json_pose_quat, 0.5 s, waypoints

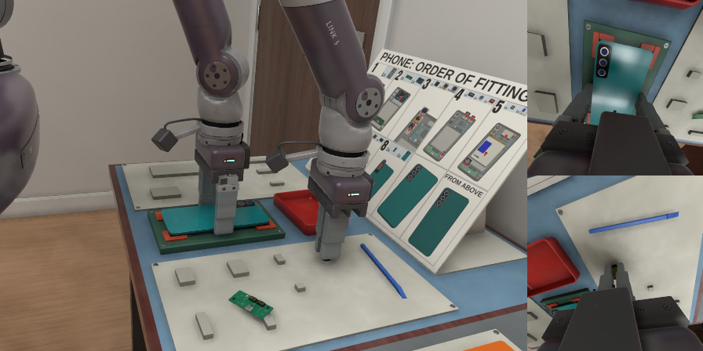R 526 -154 21, 1 1 -100, -13 -99 -1, 10. L 396 -19 23, -1 0 -100, 1 -100 0, 77. Base. Camera 195 -640 362, 38 84 -38, 92 -38 8
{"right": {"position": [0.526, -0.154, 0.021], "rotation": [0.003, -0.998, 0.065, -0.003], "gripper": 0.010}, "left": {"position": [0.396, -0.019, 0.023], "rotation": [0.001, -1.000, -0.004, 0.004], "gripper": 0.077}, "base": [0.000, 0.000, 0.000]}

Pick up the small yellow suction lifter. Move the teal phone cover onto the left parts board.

{"right": {"rotation": [0.003, -0.998, 0.064, -0.004], "gripper": 0.000}, "left": {"position": [0.396, -0.008, 0.041], "rotation": [0.001, -1.000, 0.003, 0.004], "gripper": 0.069}}
